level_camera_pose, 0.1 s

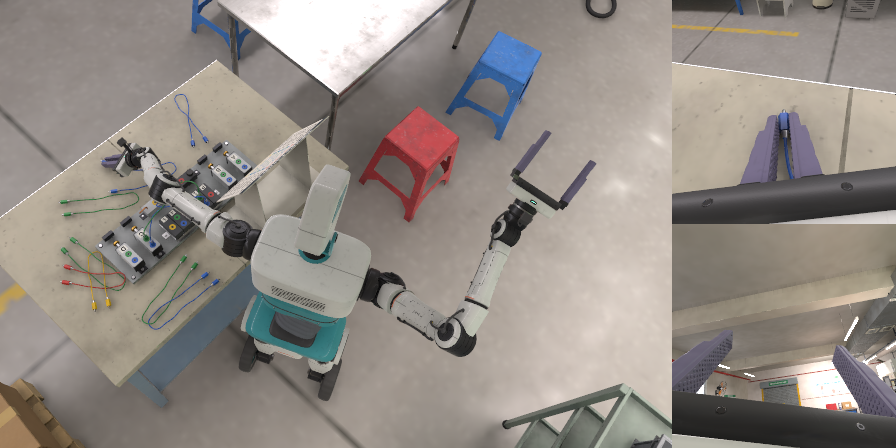R 703 1134 781, 47 -62 62, 87 24 -43, 128. L -695 1978 1179, -75 61 25, 32 0 95, 14. Base. Camera 1995, 9 90 43, 99 -10 0
R676784445547438562587524457128 L326994545425561525532500595014 B500500500

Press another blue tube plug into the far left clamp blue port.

R676783445 L326991545426563525532499595000
